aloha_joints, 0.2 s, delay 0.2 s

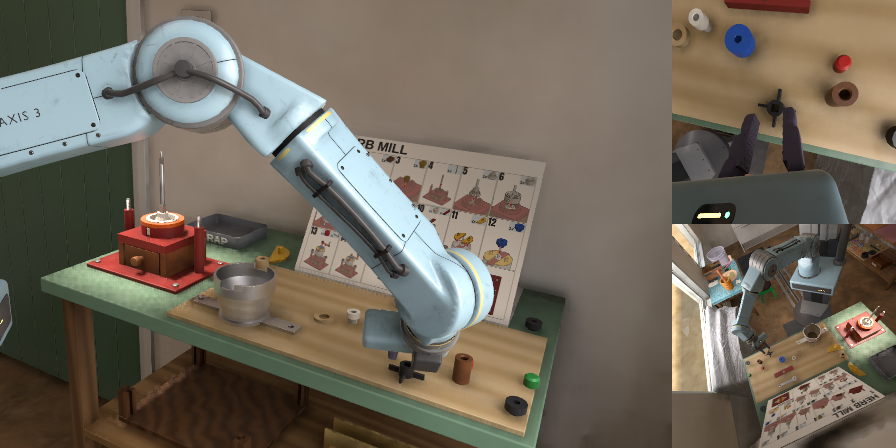R joints 8 64 -13 70 44 71 38, 726 -49 52, 24 60 -76, 93 -38 0, 29. Torso joints 480. Base. Camera 409 -626 429, 29 91 -30, 96 -28 7
[0.144, 1.126, -0.226, 1.224, 0.772, 1.237, 0.665, 0.40, 0.480, 0.000, 0.000, 0.000]

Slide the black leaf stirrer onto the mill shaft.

[0.132, 1.161, -0.216, 1.214, 0.802, 1.201, 0.663, 0.40, 0.480, 0.000, 0.000, 0.000]
